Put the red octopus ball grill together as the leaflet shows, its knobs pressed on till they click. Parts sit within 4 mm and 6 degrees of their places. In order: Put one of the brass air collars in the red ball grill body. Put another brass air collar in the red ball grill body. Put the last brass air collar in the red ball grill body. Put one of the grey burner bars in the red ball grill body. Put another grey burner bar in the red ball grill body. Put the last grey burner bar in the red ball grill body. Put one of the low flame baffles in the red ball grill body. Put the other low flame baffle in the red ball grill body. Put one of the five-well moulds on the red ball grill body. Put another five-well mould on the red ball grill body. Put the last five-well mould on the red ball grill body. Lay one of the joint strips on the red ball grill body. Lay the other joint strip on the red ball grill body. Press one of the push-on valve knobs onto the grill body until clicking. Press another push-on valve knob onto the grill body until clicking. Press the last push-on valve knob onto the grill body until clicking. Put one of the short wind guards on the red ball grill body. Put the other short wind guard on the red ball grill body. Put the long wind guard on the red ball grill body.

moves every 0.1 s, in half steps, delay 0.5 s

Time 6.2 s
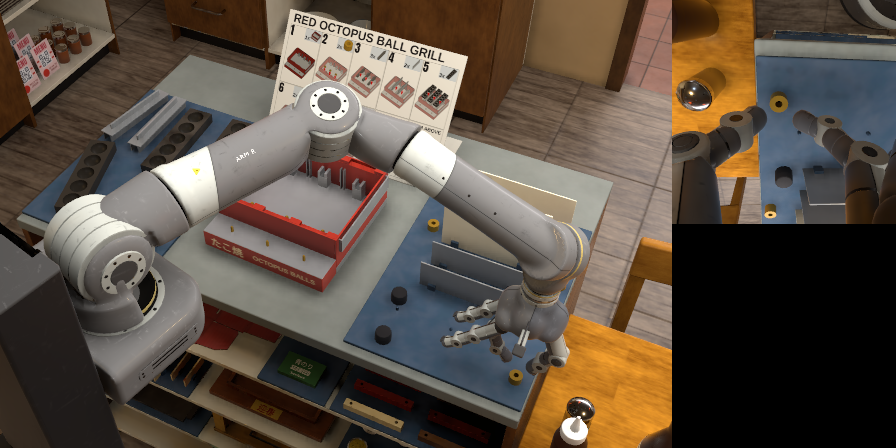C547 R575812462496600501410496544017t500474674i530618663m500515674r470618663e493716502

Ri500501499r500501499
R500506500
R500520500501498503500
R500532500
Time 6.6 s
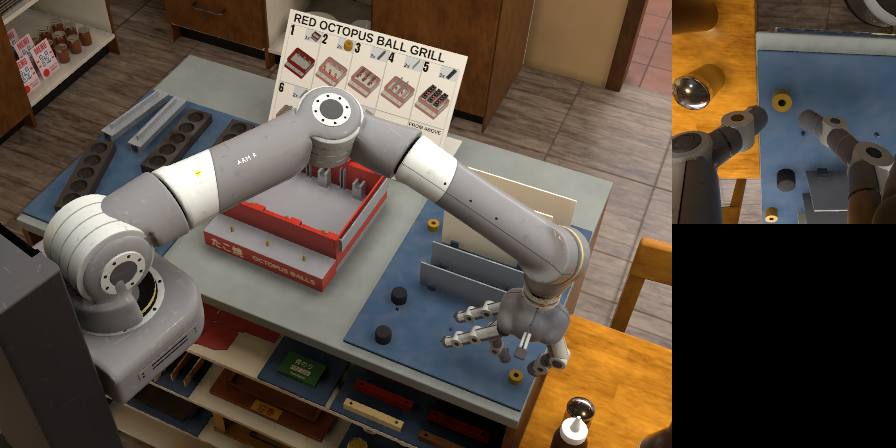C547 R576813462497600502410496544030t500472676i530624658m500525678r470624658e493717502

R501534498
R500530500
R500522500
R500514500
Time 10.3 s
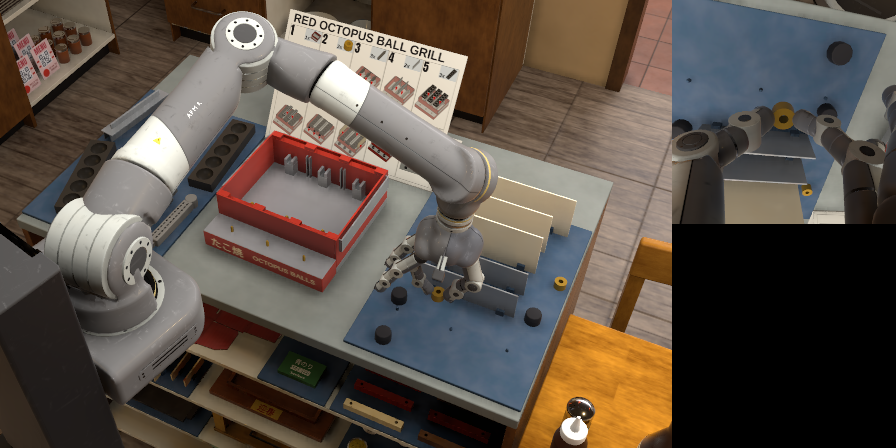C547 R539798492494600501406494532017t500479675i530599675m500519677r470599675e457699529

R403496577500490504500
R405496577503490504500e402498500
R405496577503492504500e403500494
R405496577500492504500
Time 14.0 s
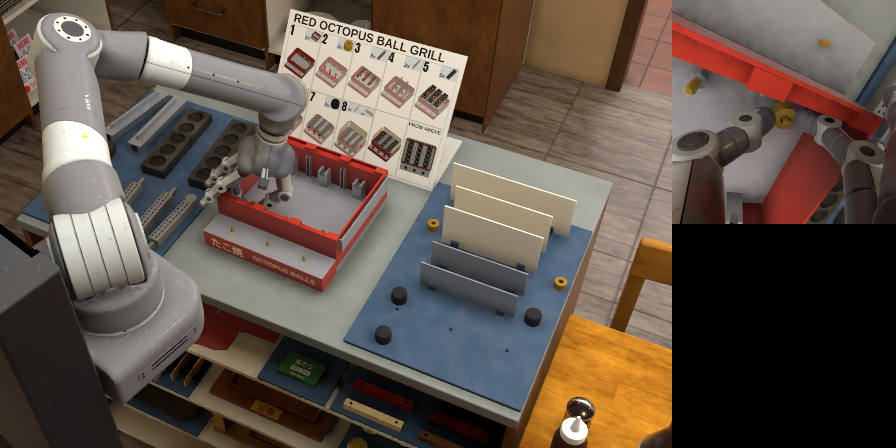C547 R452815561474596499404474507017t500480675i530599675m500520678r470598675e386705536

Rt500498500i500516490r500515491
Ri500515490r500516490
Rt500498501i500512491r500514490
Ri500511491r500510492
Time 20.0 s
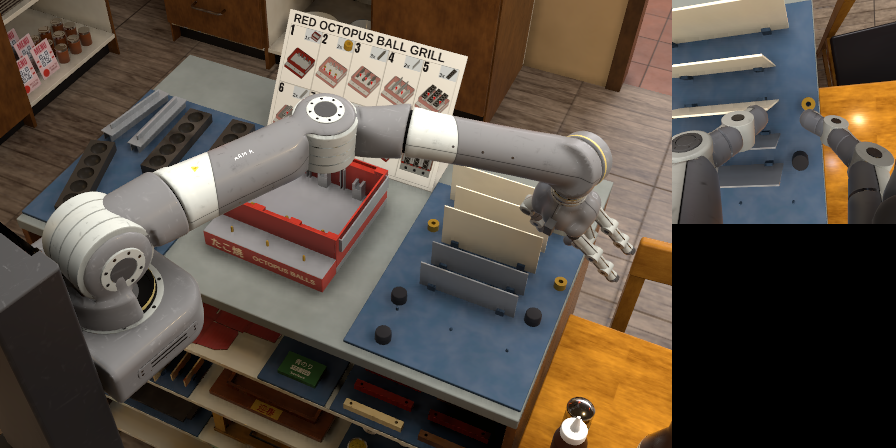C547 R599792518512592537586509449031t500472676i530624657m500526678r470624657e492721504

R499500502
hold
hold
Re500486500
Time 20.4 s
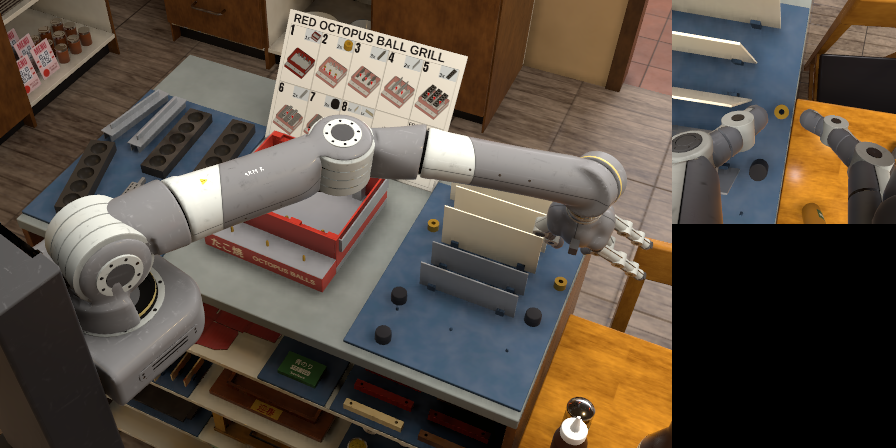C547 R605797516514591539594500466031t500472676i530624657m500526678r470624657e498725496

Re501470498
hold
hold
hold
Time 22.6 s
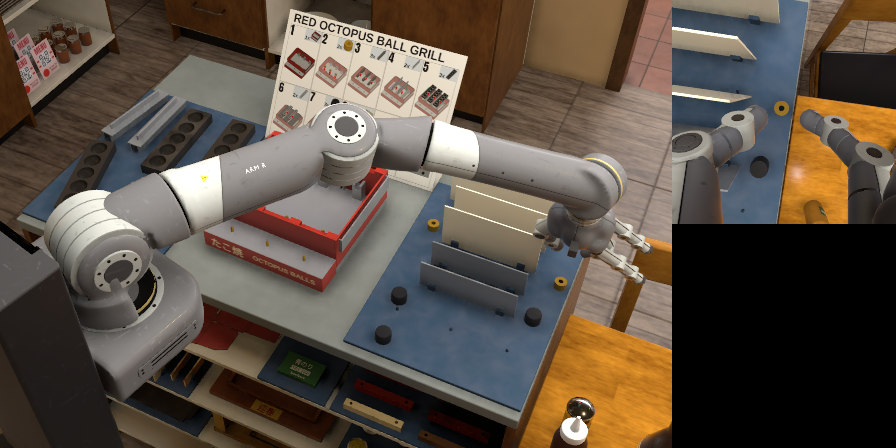C547 R605800511512592538593503463031t500472676i530624657m500526678r470624657e500715491

Re509452430
hold
hold
R498500504500500500500
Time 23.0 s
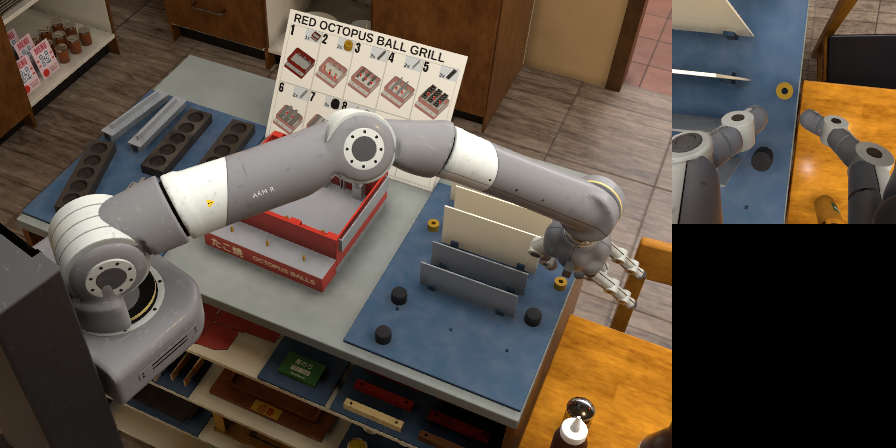C547 R603805509509593537592506462031t500472676i530624657m500526678r470624657e504707481

R499504502
hold
R498504499
R498522499
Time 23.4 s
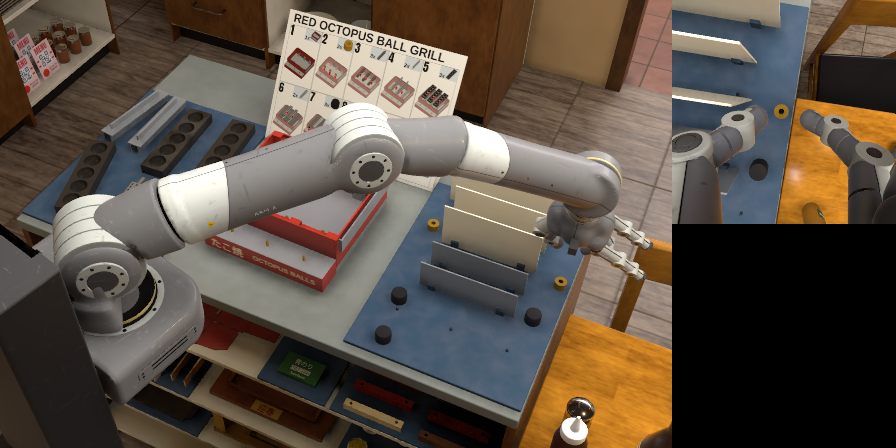C547 R605797516514591538594500467031t500472676i530624657m500526678r470624657e506698469

R498542499
R500552500
R500554500
R500548500
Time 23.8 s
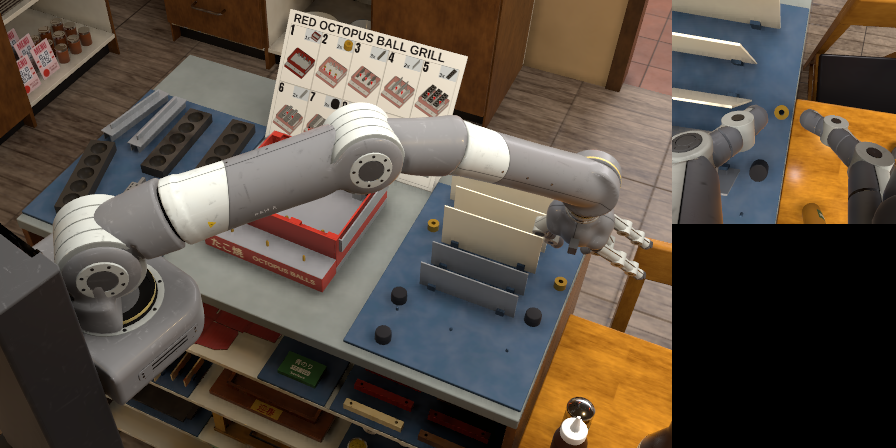C547 R605797516514591538594500466031t500472676i530624657m500526678r470624657e506698469

R498538499
R498522499
hold
hold
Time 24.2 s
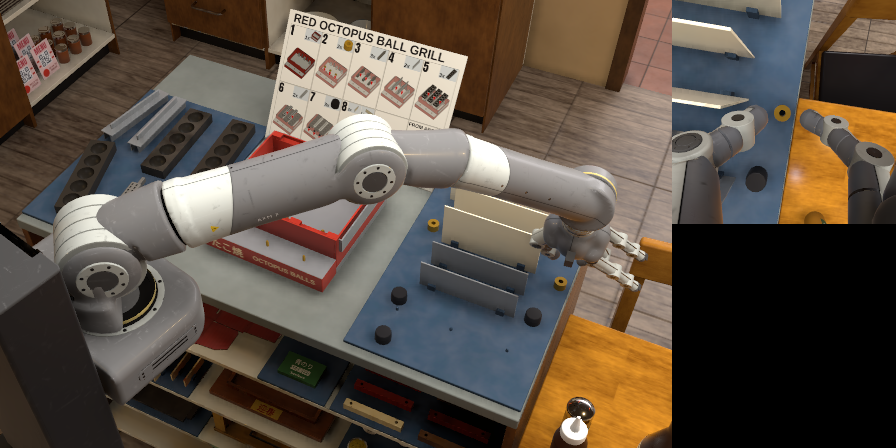C547 R605806516513591538594500466031t500472676i530624657m500526678r470624657e507703469

hold
R500514500
R499530502
R499536502
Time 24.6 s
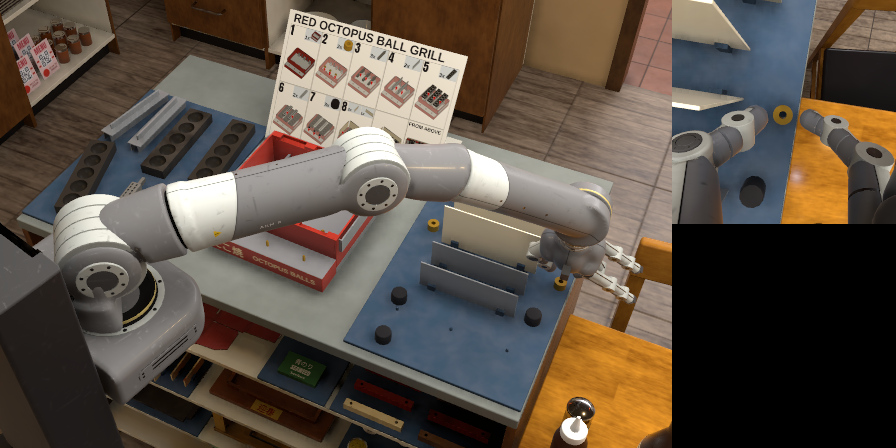C547 R605813516514591538594500466031t500472676i530624657m500526678r470624657e508709469

R500530500500502500500
R500522500
R500516500
R500510500
hold
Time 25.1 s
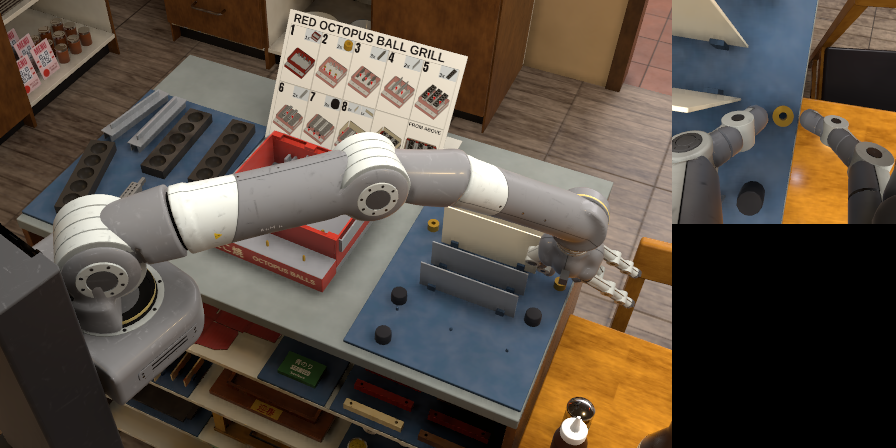C547 R605819516513591538594500466031t500472676i530624657m500526678r470624657e508713469

hold
Rt500506500m500495500
hold
Rm500495500
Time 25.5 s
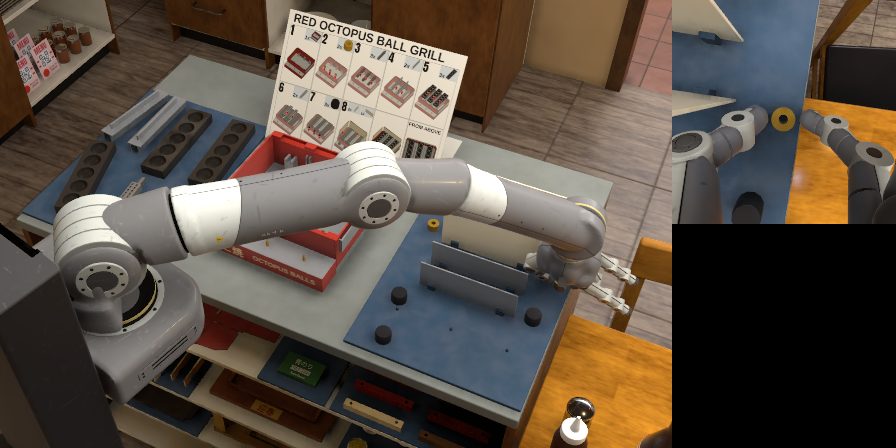C547 R605823516514591538594500466031t500472676i530624657m500526678r470624657e509716469

Rt500505500m500495500
Rt500504498m500494498r500499501
Rt500507497i500496503m500489496r500494505
Rt500507497i500492507r500493506
Rt500505498m500492497r500492506
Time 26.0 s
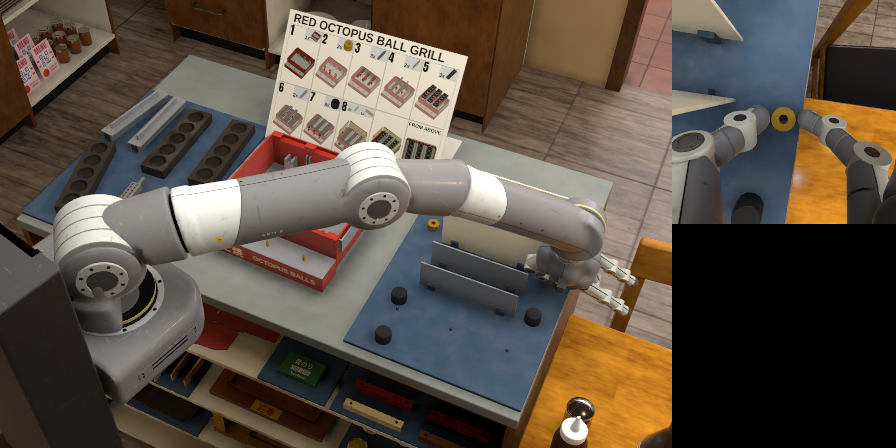C547 R605823516514591538594500466025t500475676i530624657m500523678r470624657e509716469

Ri500492506r500492506
Ri500492506r500492506
Ri500493505r500492505
Ri500492505r500492505
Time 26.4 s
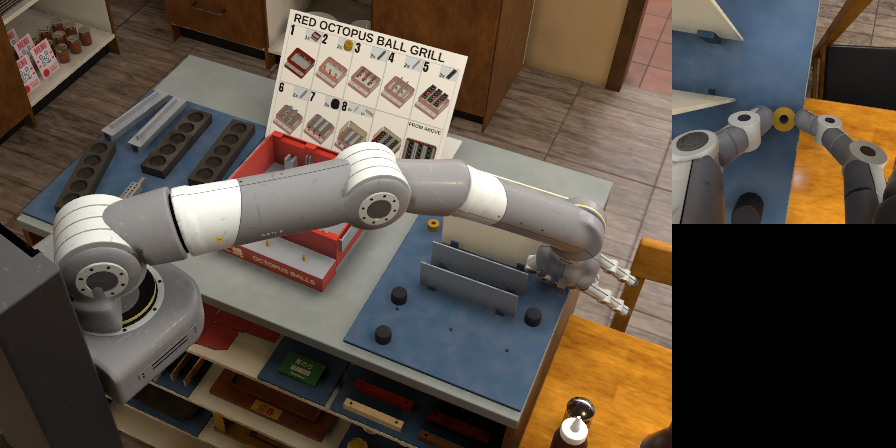C547 R605823516514591538594500466018t500478676i530623658m500520678r470623658e509716469

Rr500492505
R500482500i500495503r500492505
R500452500i500494503r500492505
R500426500t500506498r500493503
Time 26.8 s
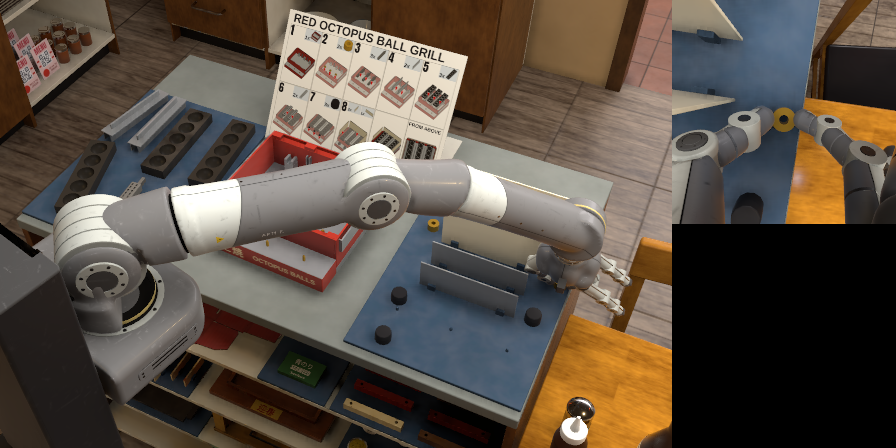C547 R605823516514591538594500466018t500478675i530613666m500519678r470613666e509716469

R497414501498498499500i500495502
R492414502497496501500i500495502m500491497r500497501
R484414505496492500500i500495502r500498501
R470420509492484498500t500507498i500496502m500490496
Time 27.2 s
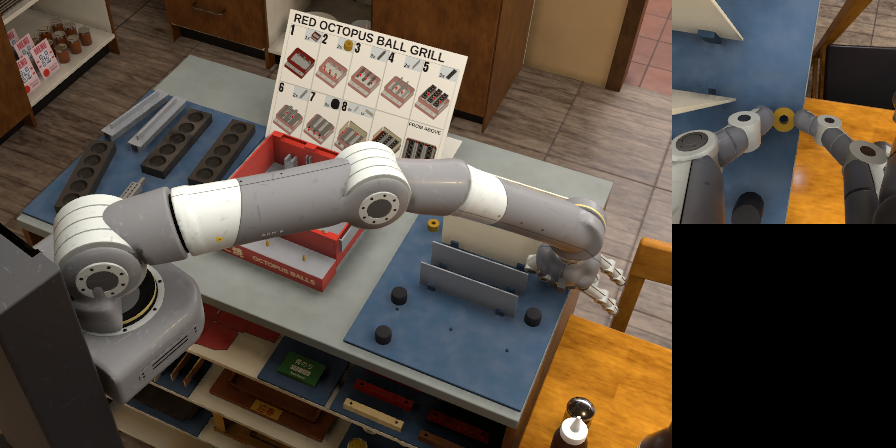C547 R605821516514591538594500466018t500478675i530606671m500519678r470604672e509715469

R453426515490474497500t500508497m500488495
R429442520487462495500t500509497m500486495
R405460527481448494500t500510496m500484494
R389480532478438495500t500512496i500499500m500483493
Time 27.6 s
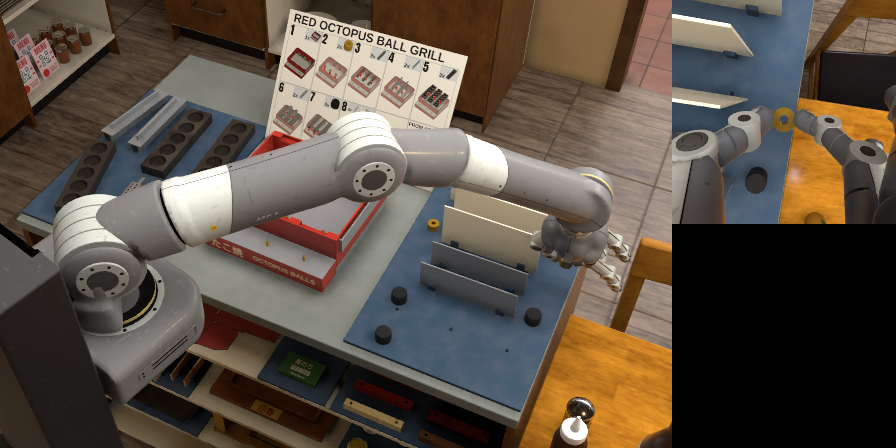C547 R604802516514592537595499467018t500478675i530598674m500519678r470596675e505697470

R384498536478434495500
R382510535479434497500
R383512534479434500500t500511496
R383514534483432502500
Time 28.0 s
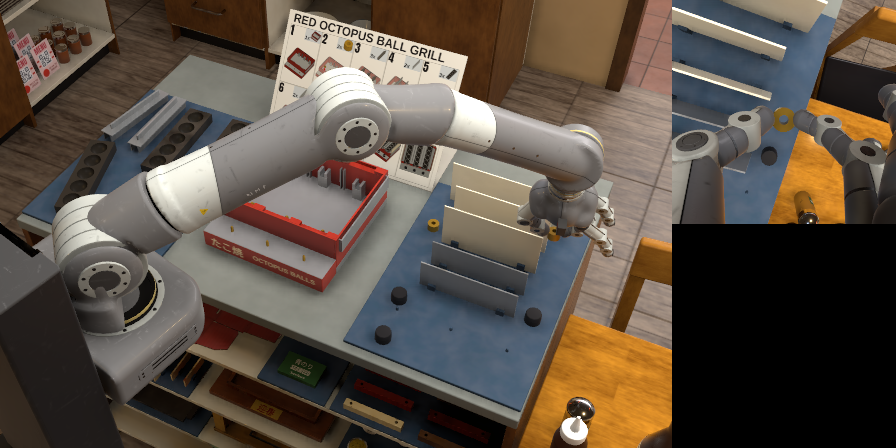C547 R591787519510594532599492491017t500479675i530595676m500519677r470595676e496678473

R380514534484432505500
R380514534484432507500
R382512535486432508500
R383514534488432509500
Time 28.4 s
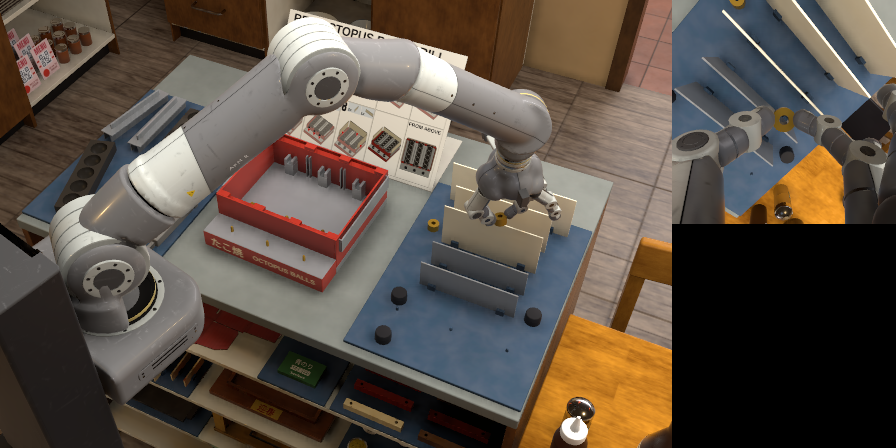C547 R565787526502598520591490541017t500479675i530594676m500519677r470595676e486666478

R382514535491432513500
R382514535491434516500
R383514534493434517500
R383516534495434518500
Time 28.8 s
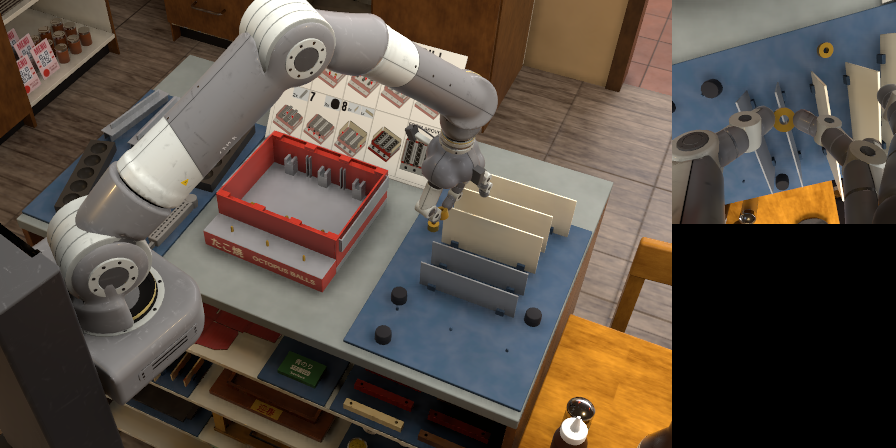C547 R539790533492599507558499581017t500479675i530594676m500519677r470595676e479661484

R385514535496436520500
R388518534499438522500
R393522532501440523500
R406528526500450521500
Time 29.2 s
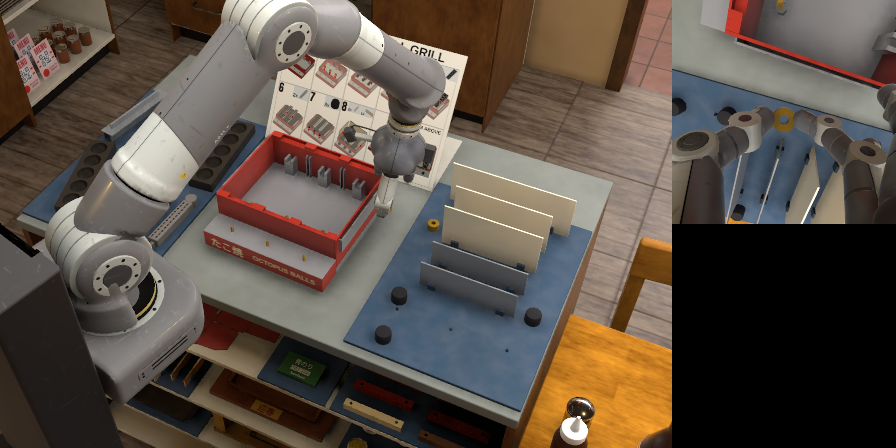C547 R512792541483598494510508599017t500479675i530594676m500519677r470595676e474660490

R427532521500462516500
R451536514501474514500
R470542509501484510500
R485534503500492504500
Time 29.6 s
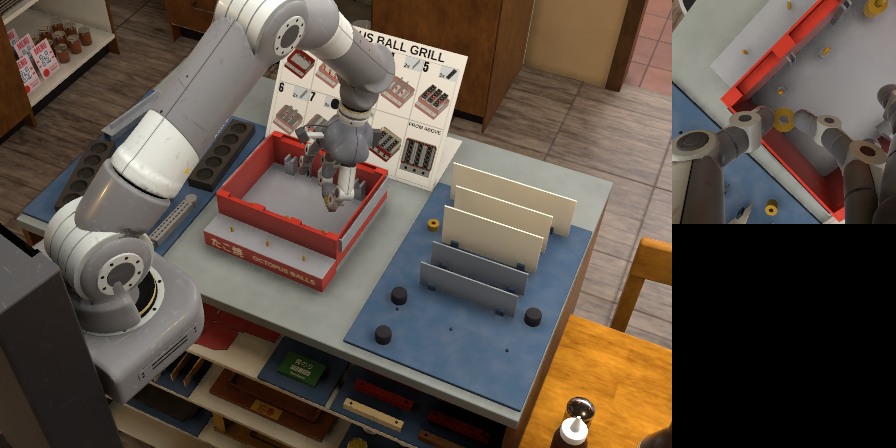C547 R486796548475595481459507591017t500479675i530594676m500519677r470595676e472664497

R495516502t500507498m500488496r500499500
Rt500506498m500490497
Rt500504499m500493498
hold
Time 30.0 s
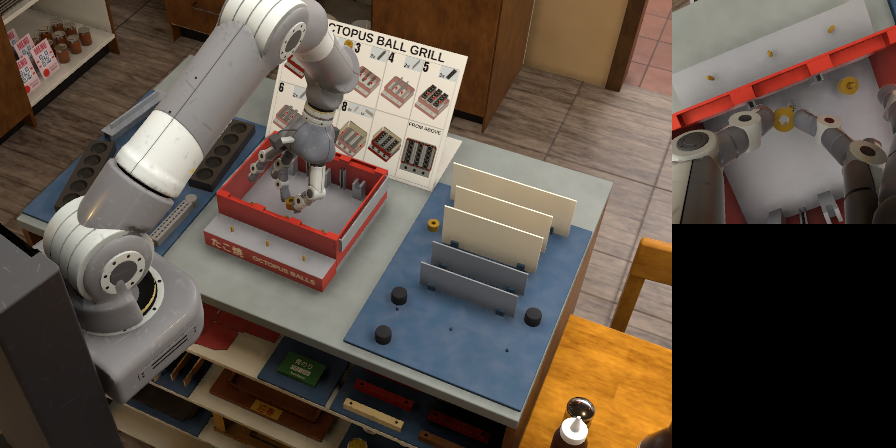C547 R472803551470592474437501577017t500479675i530594676m500519677r470595676e472670502

R499502502497500501500r500501500
R501506503490500501500
R504510502486502504500
R502512501489500503500
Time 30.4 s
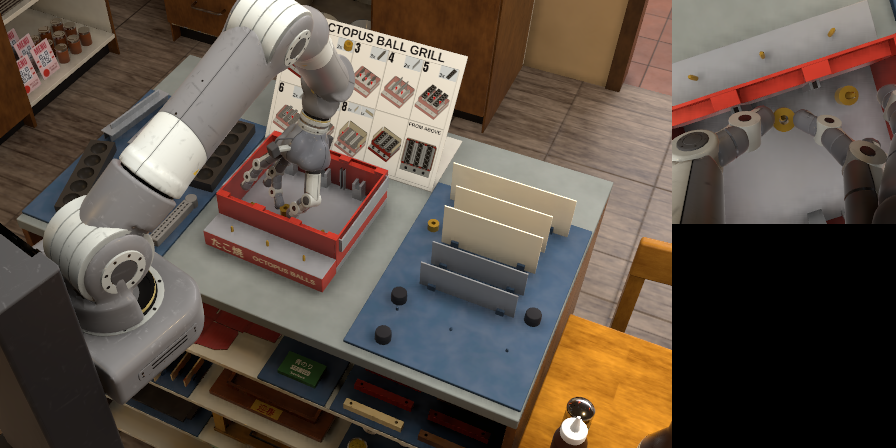C547 R470807552469591473434500575017t500479675i530594676m500519678r470594676e473673504

R502512501493500501500
R500514500
R500518500
R500520500
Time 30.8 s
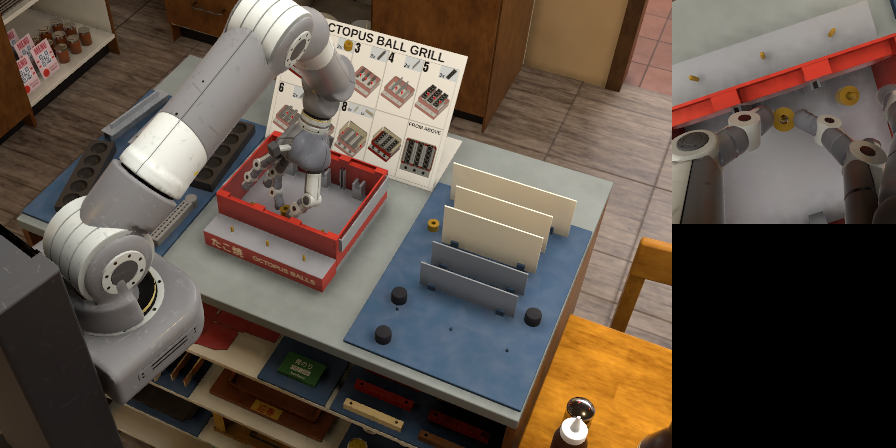C547 R471808552468589469434503575018t500478676i530594676m500519678r470595676e473677507

R500520500
R500518500
R500514500
hold
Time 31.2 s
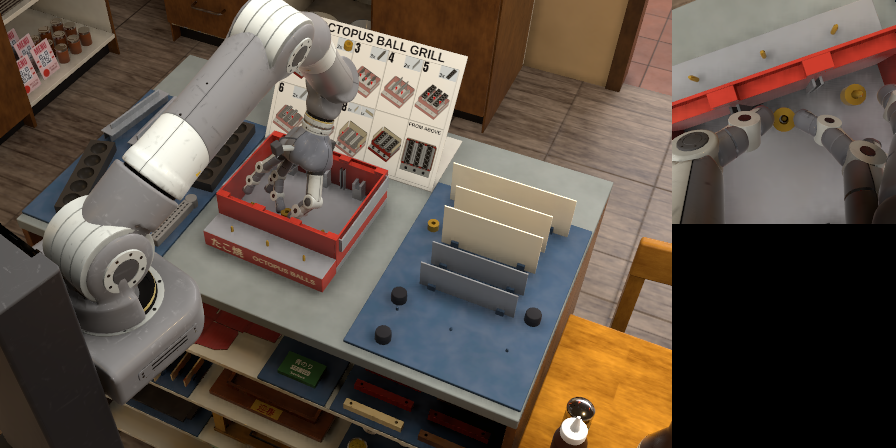C547 R471811552467588465434506575018t500478676i530594676m500519678r470595676e473680510

hold
hold
Rt500503499m500496499
Rt500501500m500499500
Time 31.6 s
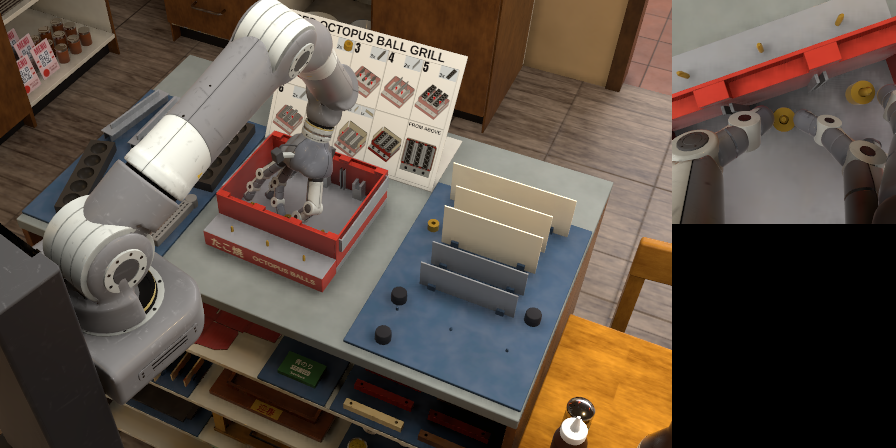C547 R471816552467588465434506575018t500478676i530594676m500519678r470595676e474684511

Rt500498500m500501500
Rt500497500m500503500
Rt500497500
hold
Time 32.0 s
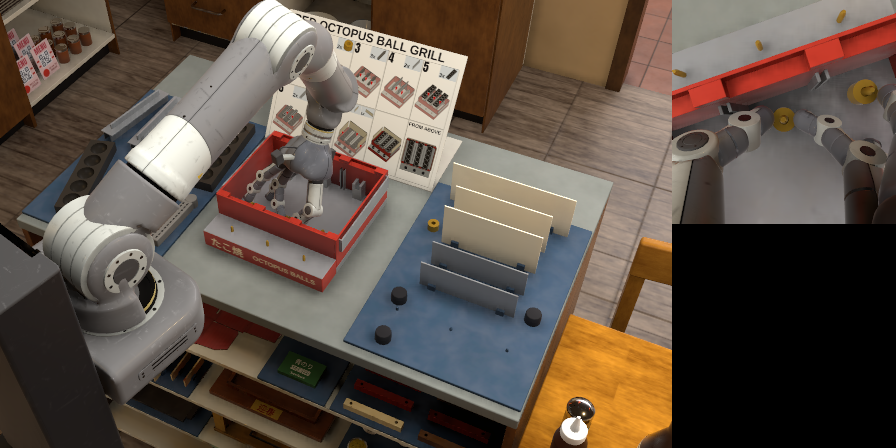C547 R471816552467588465434506575018t500478676i530594676m500519678r470595676e474684511

Rt500498500i500511494r500511494
Ri500517491m500501500r500519489
Ri500522487r500520488
Ri500518489r500518488
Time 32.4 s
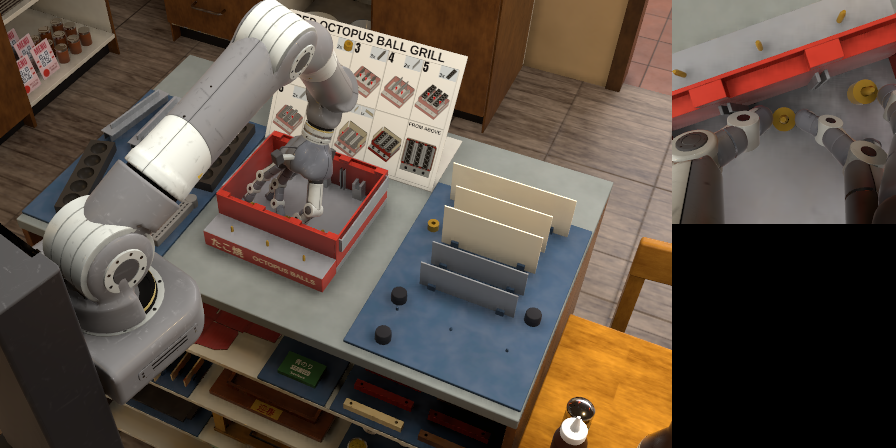C547 R471816552467588465434506575022t500476676i530594676m500522678r470595676e474684511

Ri500513490r500511492
Ri500508494r500508494
Rr500505496
R501482498t500499500i500503497m500501500
